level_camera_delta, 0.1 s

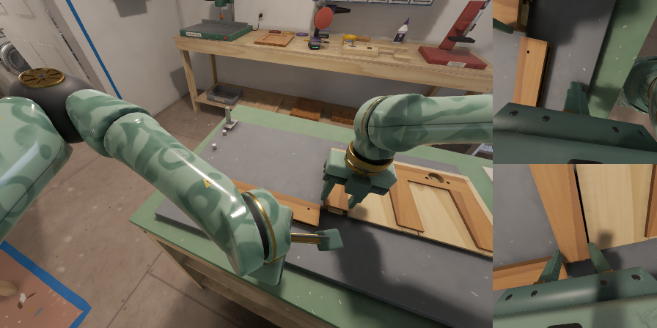R 214 360 230, 0 100 1, 94 0 -34, 49. L 72 384 131, 33 92 22, -29 32 -90, 0. Base. Head 0 47. Camera 418, 0 73 69, 100 0 0

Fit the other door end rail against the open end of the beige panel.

R501512500500500500490 L500512500498500501501 B500500500
